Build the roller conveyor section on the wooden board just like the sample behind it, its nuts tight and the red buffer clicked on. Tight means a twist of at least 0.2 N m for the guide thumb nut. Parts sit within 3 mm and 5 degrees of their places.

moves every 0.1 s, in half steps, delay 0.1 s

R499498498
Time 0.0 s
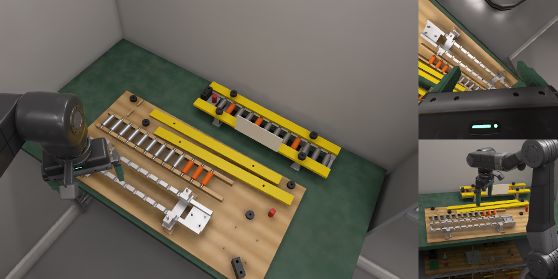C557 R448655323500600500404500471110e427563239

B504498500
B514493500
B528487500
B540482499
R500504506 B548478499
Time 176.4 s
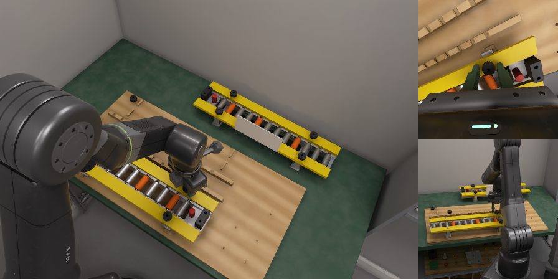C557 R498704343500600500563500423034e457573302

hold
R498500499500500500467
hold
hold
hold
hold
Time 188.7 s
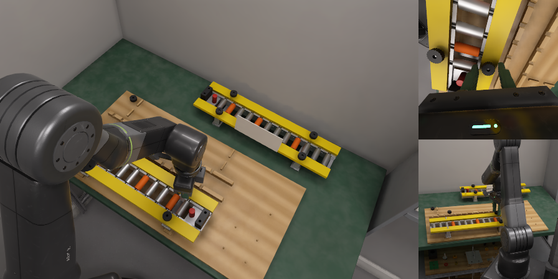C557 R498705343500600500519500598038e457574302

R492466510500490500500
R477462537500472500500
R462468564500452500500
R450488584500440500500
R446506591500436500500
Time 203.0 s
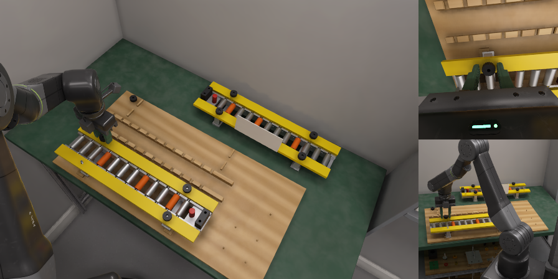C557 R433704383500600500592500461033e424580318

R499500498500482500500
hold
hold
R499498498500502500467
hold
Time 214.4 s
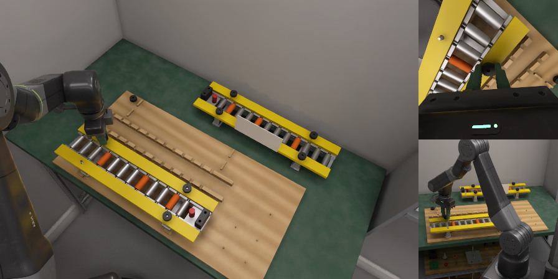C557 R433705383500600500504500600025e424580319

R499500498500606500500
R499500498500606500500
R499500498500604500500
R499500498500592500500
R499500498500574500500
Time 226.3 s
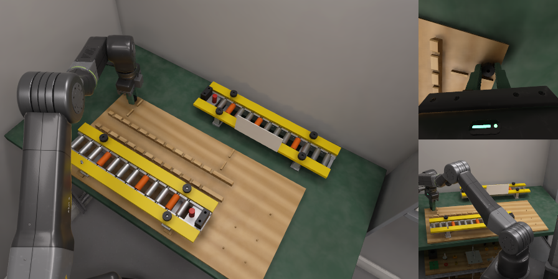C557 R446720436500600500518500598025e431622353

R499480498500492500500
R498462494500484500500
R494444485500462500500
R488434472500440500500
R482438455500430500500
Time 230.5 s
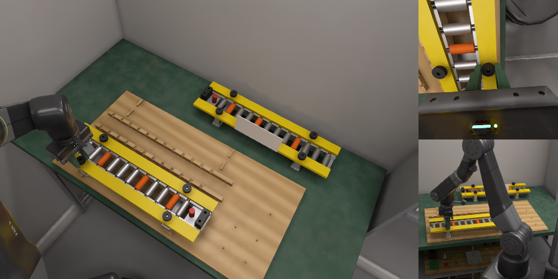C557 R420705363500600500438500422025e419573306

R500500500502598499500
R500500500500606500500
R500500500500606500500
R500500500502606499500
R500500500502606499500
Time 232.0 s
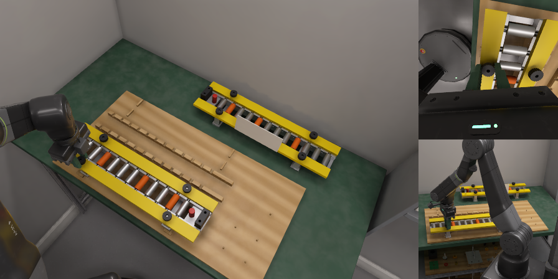C557 R420705363500600500550500587025e418573306

R501498498500590500500
R501498498500572500500
R501498498500542500500
hold
hold
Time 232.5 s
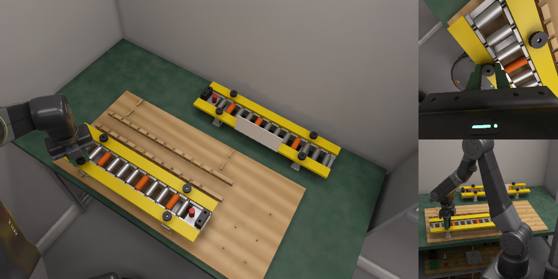C557 R420705363500600500587500549025e418573306

R501498498500500500510
R501498498500500500509
hold
hold
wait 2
R499500498500496500500
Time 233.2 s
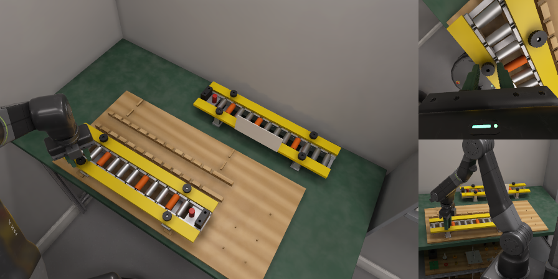C557 R420705363500600500587500549034e419573306

R499500498500472500500
R499498498500444500500
R499498498500418500500
R499498498500402500500
R499500498500398500500
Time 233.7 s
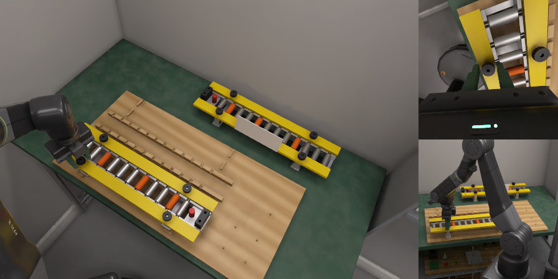C557 R420705363500600500562500578034e418573306

R502500499500396500500
R502498499500396500500
R499498498500396500500
R499498498500396500500
R499500498500396500500
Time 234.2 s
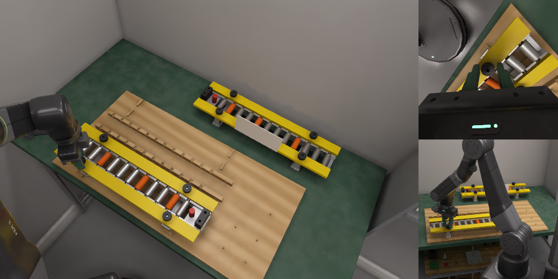C557 R420705363500600500460500592034e418573306

R501498498500396500500
R501498498500396500500
R499498498500396500500
R499500498500396500500
R499500498500394500500
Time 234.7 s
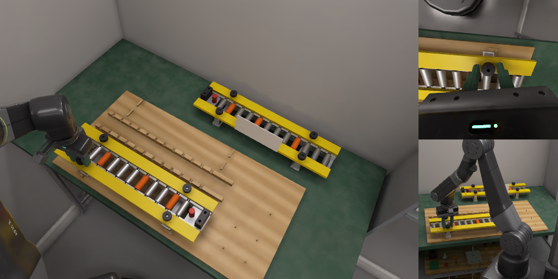C557 R420705363500600500402500517034e418573306

R501498498500394500500
R500498500500396500500
R500498500500396500500
R499500498500396500500
R501500498500396500500
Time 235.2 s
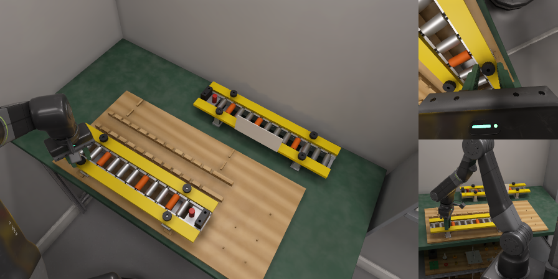C557 R420705363500600500432500427034e419573306

R501498498500396500500
R501498498500396500500
R499498498500396500500
R499500498500396500500
R499500498502396499500
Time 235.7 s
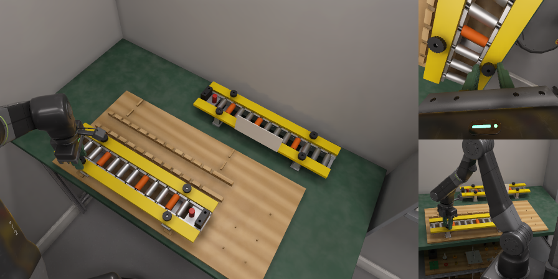C557 R420705363500600499514499401034e419573306

R501498498502396499500
R501498498500396500500
R499498498500398500500
R499498498500410500500
R499498498500430500500
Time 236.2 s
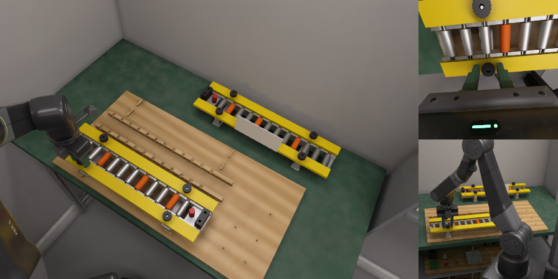C557 R420705363500600500590500456034e418573306

R502500499500460500500
hold
R499498498
hold
R499498498500500500467
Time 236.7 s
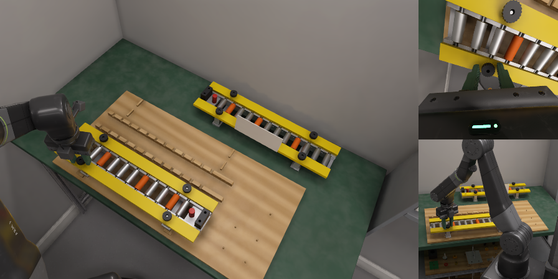C557 R420705363500600500599500488034e418573306

hold
R501500498
hold
hold
hold
R499500498500504500500
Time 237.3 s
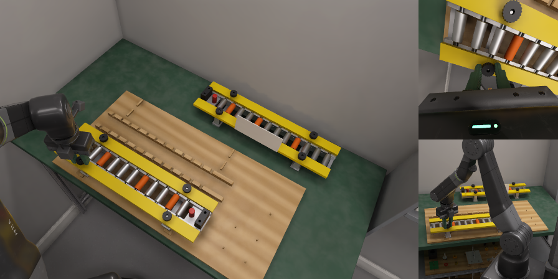C557 R420705363500600500599500488025e418573306

R499500498500528500500
R499500498500558500500
R499500498500582500500
R499500498500596500500
R499500498500602500500
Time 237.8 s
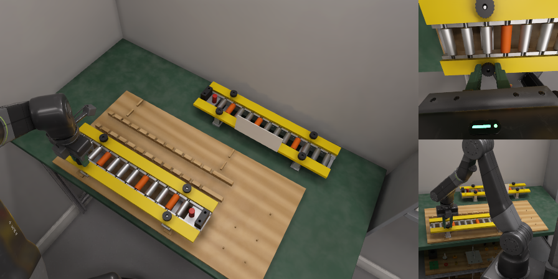C557 R420705363500600500577500436025e418573306

R499500498500604500500
R499500498500604500500
R499500498500604500500
R499500498500606500500
R499500498500606500500
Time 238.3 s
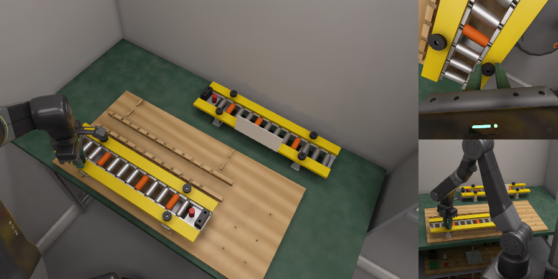C557 R420705363500600500489500401025e419573306

R499500498500604500500
R499500498500604500500
R500500500500604500500
R500500500500604500500
R500500500500604500500
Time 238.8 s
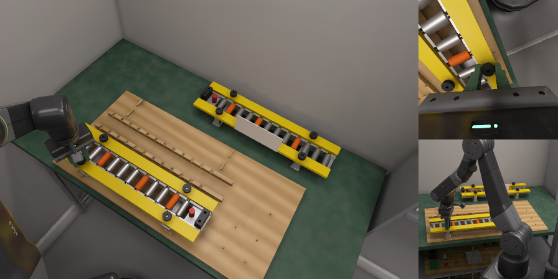C557 R420705363499600500416499446025e419573306

R500500500499604498500
R500500500499604498500
R500500500500604500500
R500500500500606500500
R500500500500606500500
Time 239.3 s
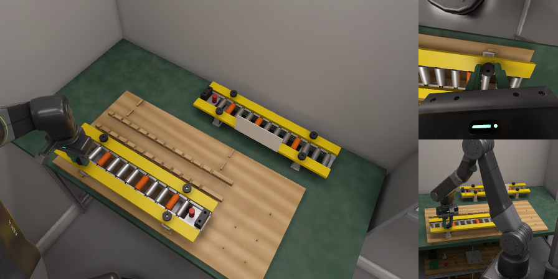C557 R420705363500600500409500541025e419573306

R500500500500604500500
R502500499499604498500
R502500499499604498500
R502500499500604500500
R502500499500604500500
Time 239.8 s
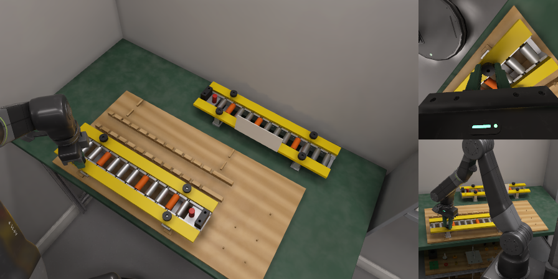C557 R420705363500600500494500600025e418573306

R502500499500604500500
R501500498500604500500
R501500498500602500500
R501500498500590500500
R501500498500572500500
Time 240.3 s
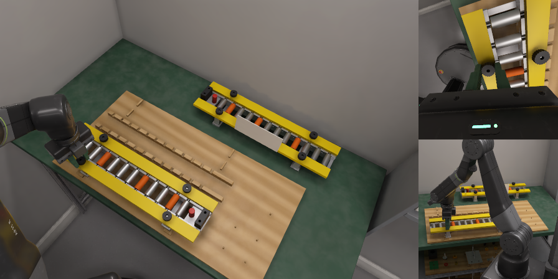C557 R420705363500600500577500564025e418573306

R501500498500540500500
R501500498500514500500
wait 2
R501500498500500500510
R501500498500500500508
hold
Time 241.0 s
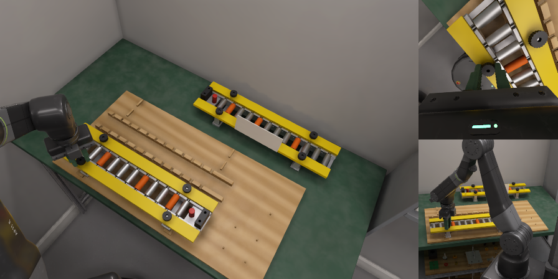C557 R420705363500600500588500548025e418573306

hold
hold
hold
R499498498500494500500
R499498498500470500500
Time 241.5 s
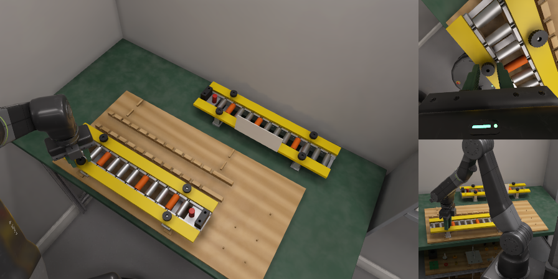C557 R420705363500600500587500549033e418573306

R500500500500444500500
R500500500500420500500
R499498498500404500500
R499498498500396500500
R501498498500396500500
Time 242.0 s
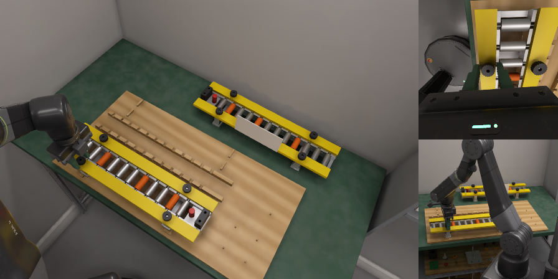C557 R420705363500600500528500596033e418573306

R501500498500396500500
R499498498500396500500
R499498498500396500500
R499498498500396500500
R501500498500396500500
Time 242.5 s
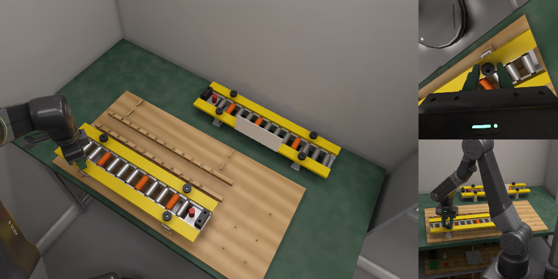C557 R420705363500600500443500582033e418573306

R500500500500396500500
R500498500500396500500
R499498498500394500500
R501498498500394500500
R501500498500396500500
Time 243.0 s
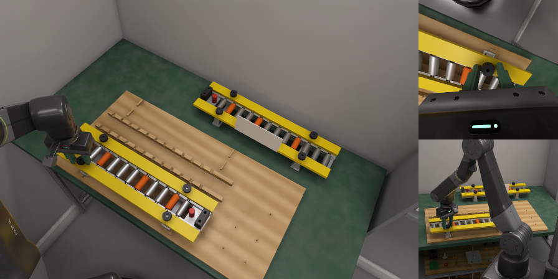C557 R420705363500600500401500487033e418573306

R499500498500396500500
R499498498500396500500
R499498498500396500500
R501498498500396500500
R501500498500396500500
